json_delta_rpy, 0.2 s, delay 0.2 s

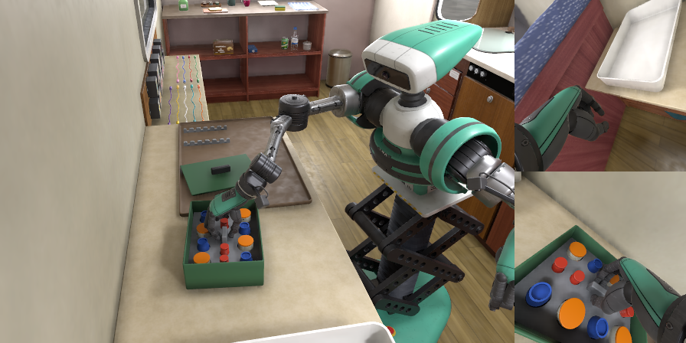R 677 65 66, 3 -2 -100, 97 -25 3, 20, tips 16 29 124, 24 64 125, 7 64 125, -10 43 56, -22 41 52. L 308 549 204, 0 0 -100, -78 -63 0, 4, tips 15 -33 124, 16 -61 125, 6 -43 74, -10 -40 66, -21 -39 60. Base. Camera 870 850 779, -29 -79 -54, -94 34 0

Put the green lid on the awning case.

{"right": {"grip": 0.29, "ring": {"ring_x": 0.1, "ring_y": -0.7, "ring_z": 3.7}, "little": {"little_x": 0.5, "little_y": -0.3, "little_z": 2.2}}, "left": {"grip": 0.04}}
